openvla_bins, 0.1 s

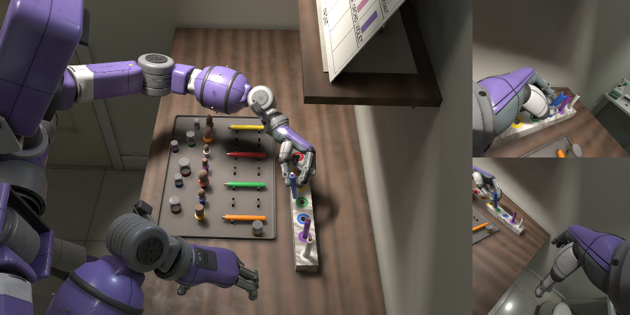R -35 222 849, 1 65 76, 99 -10 8, 96, tips 15 -12 123, 21 106 124, 4 106 125, -13 107 122. L 140 58 1166, -12 98 -15, -97 -9 21, 8, tips 14 -33 124, 24 -55 126, 7 -56 125, -10 -42 56. Base. Camera 1055, -1 -64 -77

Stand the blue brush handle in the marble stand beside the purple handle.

128 128 128 128 128 128 255 128 128 128 128 128 128 128 128 128 128 128 128 134 136 124 122 119 127 0 128 128 128 128 128 128 128 129 128 128 128 128 128 128 128
